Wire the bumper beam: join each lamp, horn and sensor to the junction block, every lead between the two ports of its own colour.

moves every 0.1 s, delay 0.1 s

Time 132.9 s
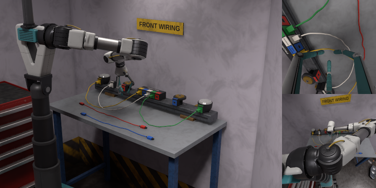C519 R467697818507597525400508496039t500474700i522513699m478513699e494603719

R441511513500475501500
R442511514501475501500
R442511514501475501500
R442511514501475501500e491509532
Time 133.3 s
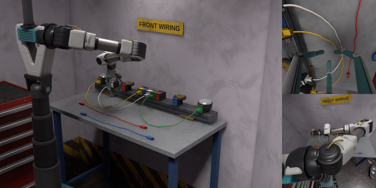C519 R447701823498596526406508466039t500474700i522513699m478513699e492607729

R442511515500475501500e490507535
R442512515500475501500
R442512515500475501500
R442513515500475501500
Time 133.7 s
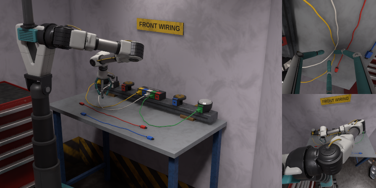C519 R431705828491596525417507445039t500474700i522513699m478513699e489610741

R443513515500475501500
R445514514500476502500
R450515513500478501500
R456517512500481501500
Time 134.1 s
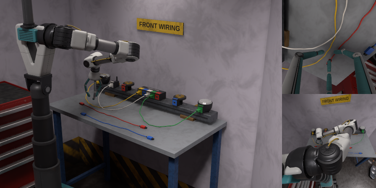C519 R411710833483596521436505423039t500474700i522513699m478513699e482613753

R465518510501486501500
R474517507500491501500
R483512504
R491506502500498500500
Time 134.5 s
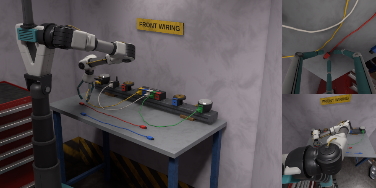C519 R402715835480596519447505416039t500474700i522513699m478513699e477617760

hold
hold
hold
hold
hold
